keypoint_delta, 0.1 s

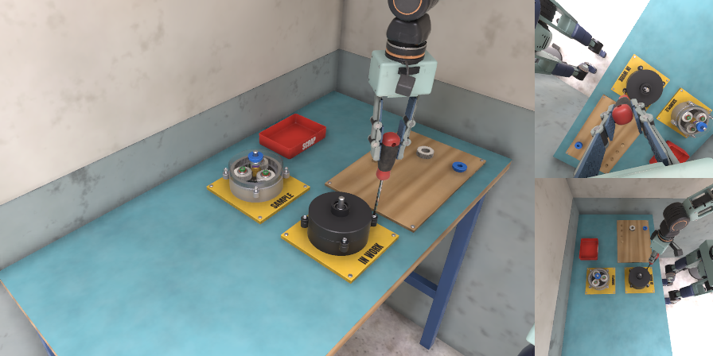R 223 489 742, 0 100 0, -100 0 -9, 32. Base. Camera 1583, -1 60 80, 100 1 0

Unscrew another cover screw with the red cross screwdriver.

R500502500470500497533500502
